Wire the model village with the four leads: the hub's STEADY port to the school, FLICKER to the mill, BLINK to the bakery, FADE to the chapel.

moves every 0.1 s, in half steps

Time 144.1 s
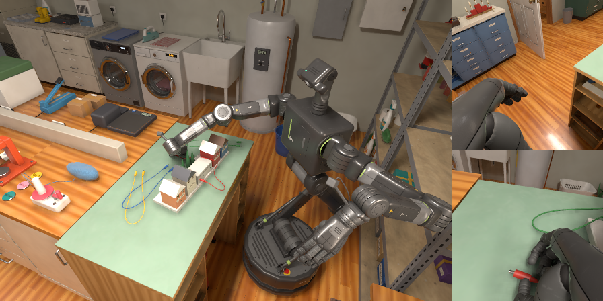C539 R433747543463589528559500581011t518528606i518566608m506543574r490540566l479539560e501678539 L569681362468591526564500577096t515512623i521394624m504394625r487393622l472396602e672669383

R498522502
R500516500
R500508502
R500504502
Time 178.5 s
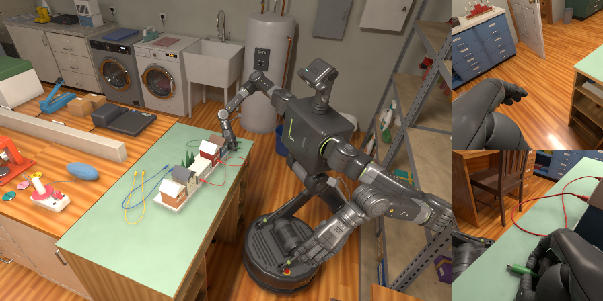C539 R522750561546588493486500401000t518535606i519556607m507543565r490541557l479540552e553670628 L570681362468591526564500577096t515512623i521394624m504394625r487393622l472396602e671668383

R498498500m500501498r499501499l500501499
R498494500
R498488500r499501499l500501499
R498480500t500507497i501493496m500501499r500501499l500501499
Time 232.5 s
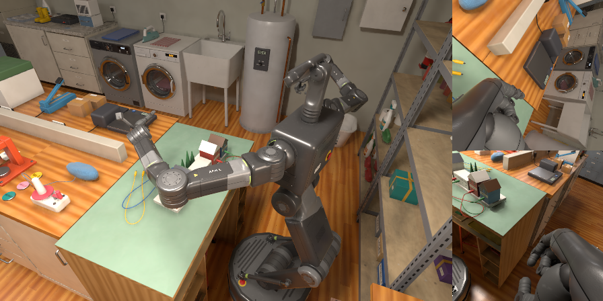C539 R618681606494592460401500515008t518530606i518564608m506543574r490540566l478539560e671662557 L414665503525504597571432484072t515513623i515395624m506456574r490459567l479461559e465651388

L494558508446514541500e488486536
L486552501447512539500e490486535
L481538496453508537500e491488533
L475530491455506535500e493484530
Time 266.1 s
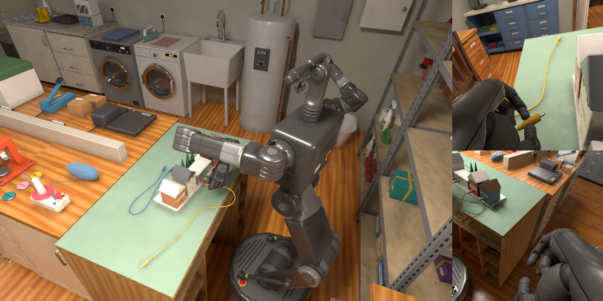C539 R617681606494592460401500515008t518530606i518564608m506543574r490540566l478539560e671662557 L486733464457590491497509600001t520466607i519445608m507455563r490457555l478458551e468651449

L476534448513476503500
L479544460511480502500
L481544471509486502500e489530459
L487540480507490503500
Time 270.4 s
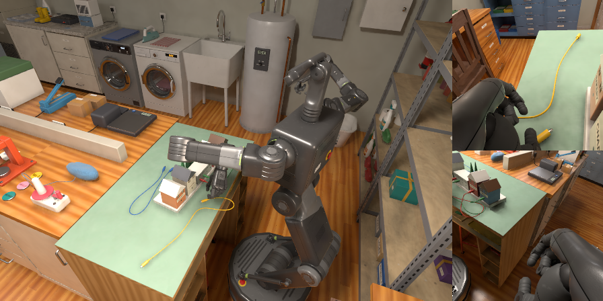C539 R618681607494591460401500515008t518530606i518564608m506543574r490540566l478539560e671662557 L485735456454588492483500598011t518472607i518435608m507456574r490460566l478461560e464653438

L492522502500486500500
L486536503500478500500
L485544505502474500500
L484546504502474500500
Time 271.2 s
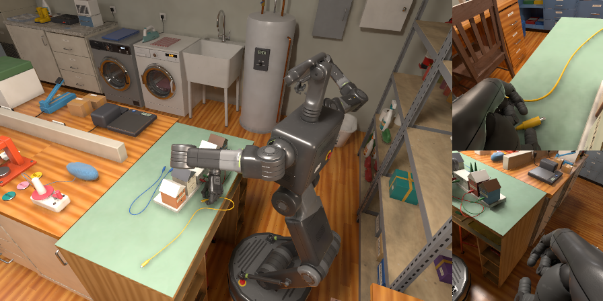C539 R618682607494592460401500515008t518530606i518564608m506543574r490540566l478539560e671662557 L481748458457588481459500591011t518472607i518435608m507456574r490460566l478461560e465663438

L500512498
hold
hold
Lt500497500i500503500
Lt499495500i500505500
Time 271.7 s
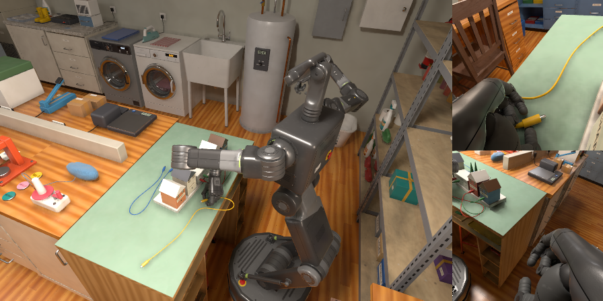C539 R618682606494591460401500515008t518530606i518564608m506543574r490540566l478539560e671662557 L482750458457588481459500591011t518471606i518435608m507456574r490460566l478461560e465664438

Li500505500
Lt500497500i501505500
Li501505500
Lt500499500i501505500
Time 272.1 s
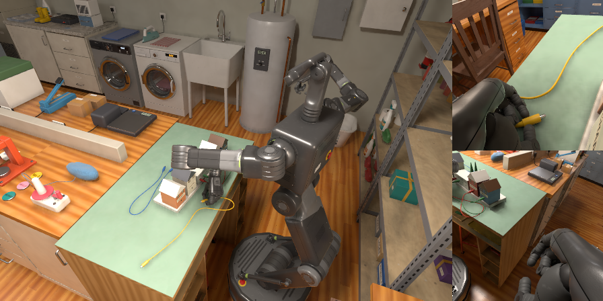C539 R618682607494591460401500515008t518530606i518564608m506543574r490540566l478539560e671662557 L482750458457588481459500591003t518466606i519441608m507456574r490460566l478461560e465664438

Lt500498500i500503500
Lt500498498i500503498r500500499
Lt500493496i501507495m500500497r500500497l501499498
Lt501492495i502508494
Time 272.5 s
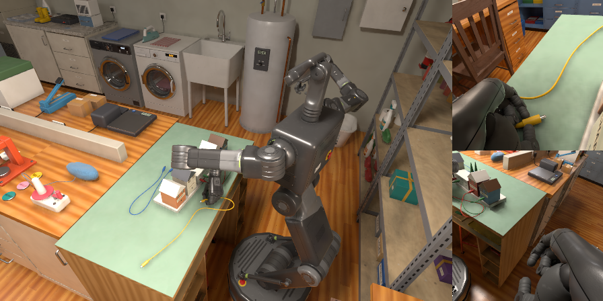C539 R618681606494592460401500515008t518530606i518564608m506543574r490540566l478539560e671662557 L482750458457588481459500591001t518466606i519444607m507456573r490460565l479461559e465664438

Lt501496498i501504498m500500497r500500497l501499497
Li501505499m500500497r500500497
Lt500496499m500500497l500500498
Lm500500497r500500497l500500498
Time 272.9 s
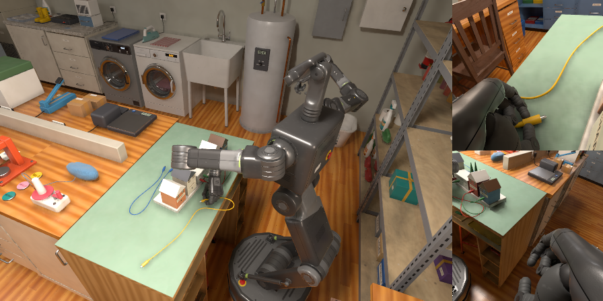C539 R618682607494591460401500515008t518530606i518564608m506543574r490540566l478539560e671662557 L482750458457588481459500591000t518465606i519444608m507456569r490460561l479460556e465664438

Lm500500497l500500498
Lm500500497r500499497l500499498
hold
Lm500500497r500499498l500499498
hold
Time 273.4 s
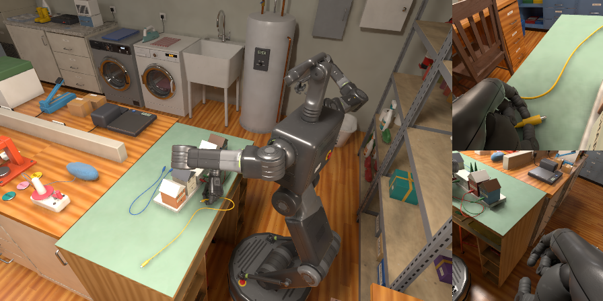C539 R618681606494591460401500515008t518530606i518564608m506543574r490540566l478539560e671662557 L482750458457588481459500591000t518465606i519444608m507456565r490459558l478459553e465664438

L500498498
L500496498m500499499r499499499l500499499
L498488498
L498480498
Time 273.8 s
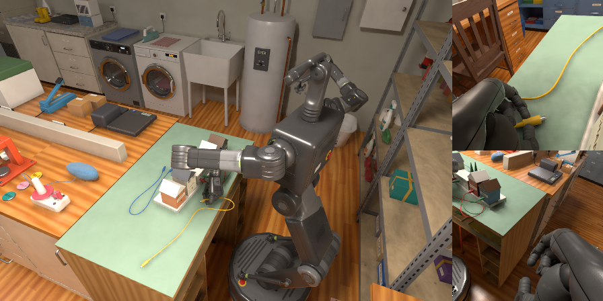C539 R618682607494591460401500515008t518530606i518564608m506543574r490540566l478539560e671662557 L482749458457588481460500591001t517466606i519444608m507455563r490458557l478458552e465663438

L498470498
L500466498
L500468498
L500476498
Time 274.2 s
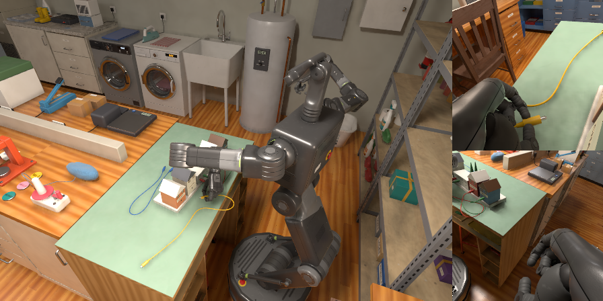C539 R618681607494591460401500515008t518530606i518564608m506543574r490540566l478539560e671662557 L482743458457588481459500591001t517466606i519444608m507455563r490458556l478458551e464660437

L500486498
hold
hold
hold
L503486503504506499500t501495498i500506497r500499499
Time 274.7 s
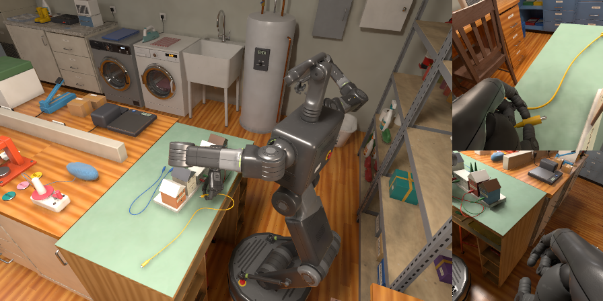C539 R618682607494591460401500515008t518530606i518564608m506543574r490540566l478539560e671662557 L482742458457588481459500591001t517466606i519444608m507455563r490458556l478458551e464659436

L508472508506512499500i501506496
L517452519509524496500t501493497i501507496e498460509
L525442529507536496500
L531444546498546498500
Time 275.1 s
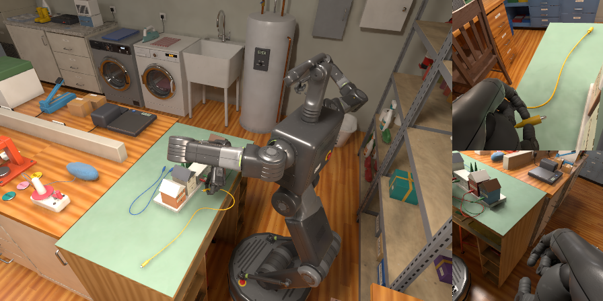C539 R617682606494591460401500515008t518530606i518564608m506543574r490540566l478539560e671662557 L485733462457590492474496597001t518465606i519444608m507455563r490457556l478458551e464652438

L534458558486552501500e536468594
L532480571475556506500e560476628
L531496575465558510500e575496633
L531508573461558511500e580524617
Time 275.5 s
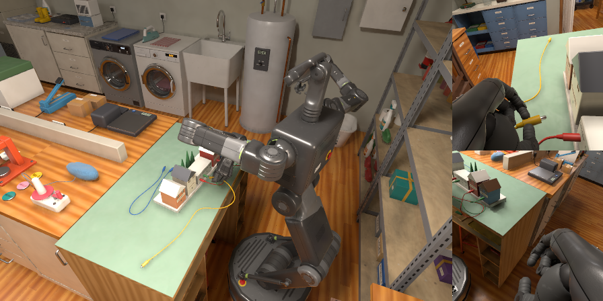C539 R618682607494591460401500515008t518530606i518564608m506543574r490540566l478539560e671662557 L491728475452587496512511599001t518465606i519444608m507455563r490457556l478458551e474648460

L530510569465556510500e569544585
L520520553473544508500
L515528538481532506500t502491496i502509495
L503536522489518505500t501492497i501508496
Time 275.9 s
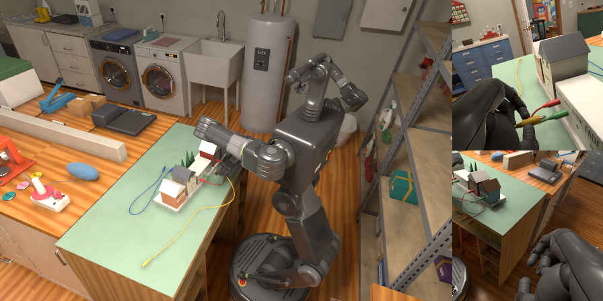C539 R618681607494592460401500515008t518530606i518564608m506543574r490540566l478539560e671662557 L496732487445583495541532585001t518465606i519444608m507455563r490457556l478458551e486656474

L498540511t501493498i501507497e522536514
L497534503500502500500t501493497e506534499
L498522500i501507496
L498510498
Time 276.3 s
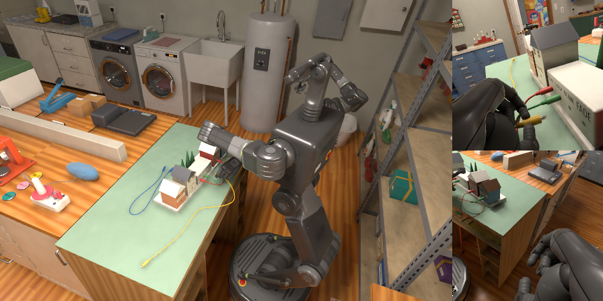C539 R618681607494592460401500515008t518530606i518564608m506543574r490540566l478539560e671662557 L496738489444583495543535583001t518465607i519444608m507455563r490457556l478458551e489662475

hold
hold
L492498502
L482498504
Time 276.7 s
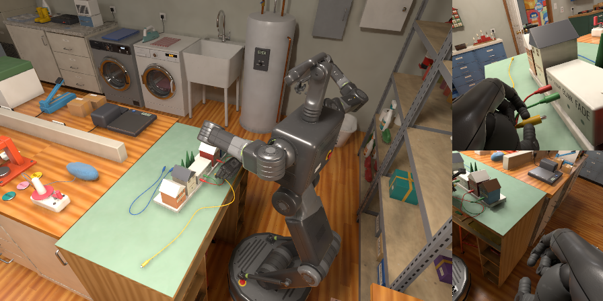C539 R618682607494591460401500515008t518530606i518564608m506543574r490540566l478539560e671662557 L495739489444583495543534583001t518465606i519444608m507455563r490457556l478458551e489662475

L475498506e492500494
L473500508e492504492
L477500507e492504492
L480498504e495500495
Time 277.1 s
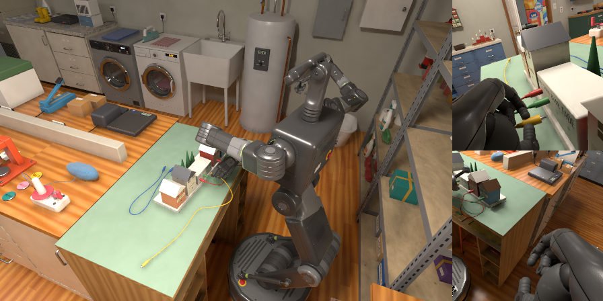C539 R617682607494592460401500515008t518530606i518564608m506543574r490540566l478539560e671662557 L490739491444583495543534583001t518465606i519444608m507455563r490457556l478458551e487662474

L488498503e497502497
L494498501
hold
hold
L494500499
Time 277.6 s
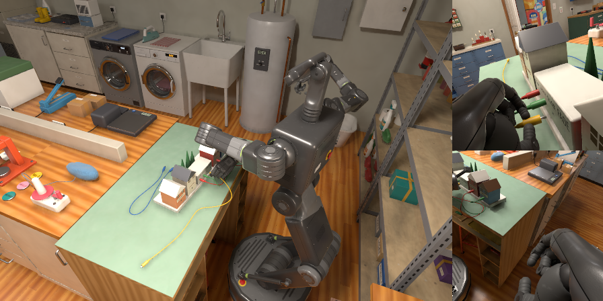C539 R618682607494591460401500515008t518530606i518564608m506543574r490540566l478539560e671662557 L489739492444583495543534583001t518465606i519444608m507455563r490457556l478458551e486662473

L490500502
L487498505
L487498505
L487498507500498498500
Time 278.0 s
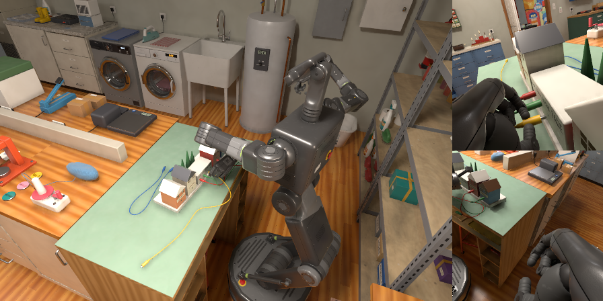C539 R618682607494591460401500515008t518530606i518564608m506543574r490540566l478539560e671662557 L487739493444583495543534583001t518465606i519444608m507455563r490457556l478458551e486662473

L490498509499496494500
L492496508497494495500
L492496508497492495500t501492496i502508495
L492498508t501491496i502510495
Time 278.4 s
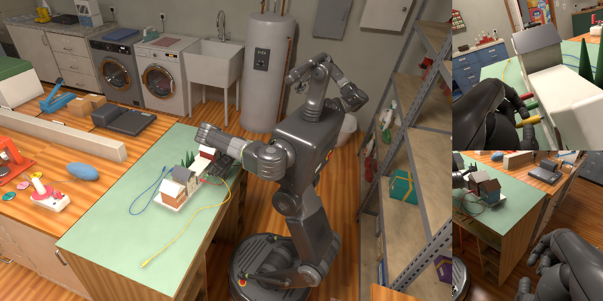C539 R618681606494592460401500515008t518530606i518564608m506543574r490540566l478539560e671662557 L486739494447585491541535584000t517465606i519444608m507455563r490457556l478458551e486661473

Lt502490495i502511493
Lt502488494i502513492
Lt502487494i502514491
L495500503t502487494i500516490
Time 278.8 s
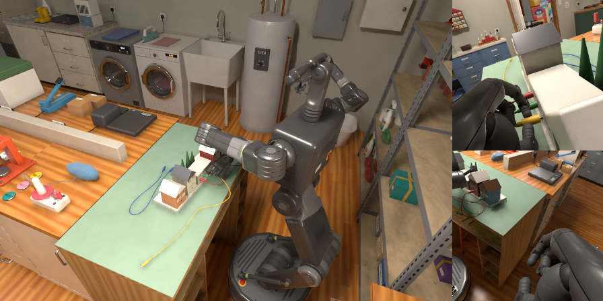C539 R618681606494592460401500515008t518530606i518564608m506543574r490540566l478539560e671662557 L486739494448585490541535585000t517464606i521443609m507455563r490457556l478458551e486661473

Lt503487494
Li503515490
Lt504487493
L495502503t505481489i505520485
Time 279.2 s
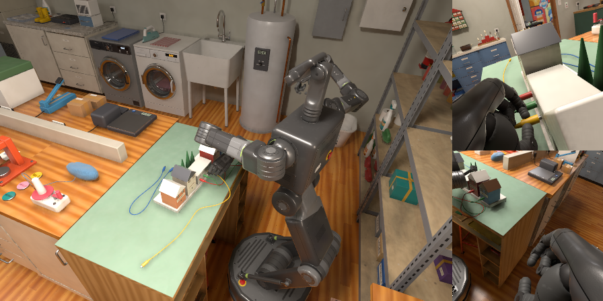C539 R618681606494591460401500515008t518530606i518564608m506543574r490540566l478539560e671662557 L486739494448585490541535585000t516464606i518444609m507455563r490457556l478458551e486661473

L491502506t505480488i505521484e499512496
L490504509t505479488e499510496
L486504509
L485504514
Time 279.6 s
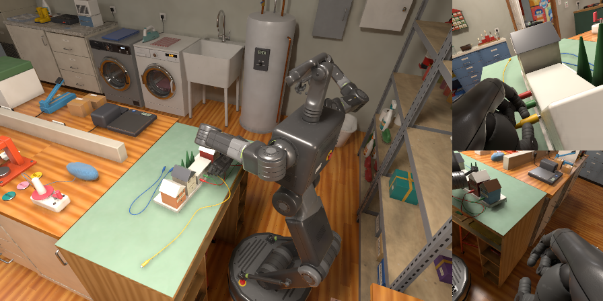C539 R618681606493592460401500515008t518530606i518564608m506543574r490540566l478539560e671662557 L486739495448585490541535585000t517463606i518443609m507455563r490457556l478458551e485663472

L483502514i505522483
L481502515t504480487i505522484
hold
L480500513
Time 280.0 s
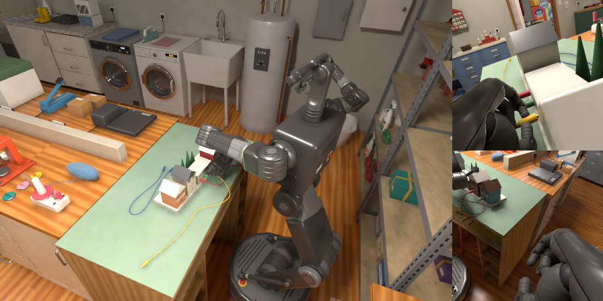C539 R618681606493592460401499515008t518530606i518564608m506543574r490540566l478539560e671662557 L485739495448585490541535585000t516462605i518442609m507455563r490457556l478458551e486663472

L480500513
hold
hold
hold
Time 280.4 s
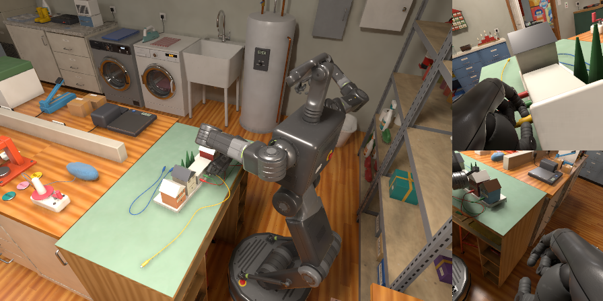C539 R618681606494592460401500515008t518530606i518564608m506543574r490540566l478539560e671662557 L484739496448585490541535585000t516462605i518442609m507455563r490457556l478458551e486663472

L491500504
L496498499
L499496494
L502494491
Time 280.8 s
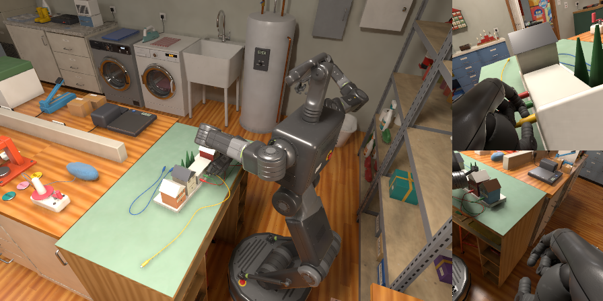C539 R618682607494591460401500515008t518530606i518564608m506543574r490540566l478539560e671662557 L485739495448585491541534585000t517463605i518443609m507455563r490457556l478458551e485663472

hold
Lt503481488i504521486
Lt503481487
Lt504479486i505522484
